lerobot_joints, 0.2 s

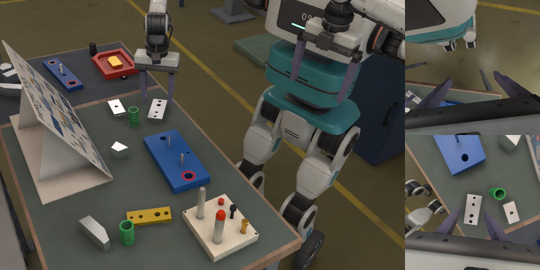R joints 108 59 -117 106 -84 76 7, 444 -308 906, 0 0 -100, 60 -80 0, 70. L joints 116 40 -80 128 -57 98 -87, 277 127 1095, 0 0 -100, 0 100 0, 128. Torso joints 363. Base. Camera 1155 465 1634, -60 -49 -64, -67 74 7
{"right_j1.pos": 107.7, "right_j2.pos": 58.9, "right_j3.pos": -116.9, "right_j4.pos": 105.6, "right_j5.pos": -84.0, "right_j6.pos": 76.4, "right_j7.pos": 6.7, "right_grip.pos": 55, "left_j1.pos": 116.1, "left_j2.pos": 39.6, "left_j3.pos": -79.5, "left_j4.pos": 128.0, "left_j5.pos": -57.1, "left_j6.pos": 97.8, "left_j7.pos": -87.3, "left_grip.pos": 100, "t1.pos": 363.3, "forward.pos": 0.0, "left.pos": 0.0, "turn_left.pos": 0.0}

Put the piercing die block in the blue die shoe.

{"right_j1.pos": 107.1, "right_j2.pos": 59.1, "right_j3.pos": -117.0, "right_j4.pos": 105.8, "right_j5.pos": -84.8, "right_j6.pos": 75.6, "right_j7.pos": 6.7, "right_grip.pos": 55, "left_j1.pos": 116.1, "left_j2.pos": 39.6, "left_j3.pos": -79.5, "left_j4.pos": 128.0, "left_j5.pos": -57.1, "left_j6.pos": 97.8, "left_j7.pos": -87.4, "left_grip.pos": 100, "t1.pos": 363.3, "forward.pos": 0.0, "left.pos": 0.0, "turn_left.pos": 0.0}
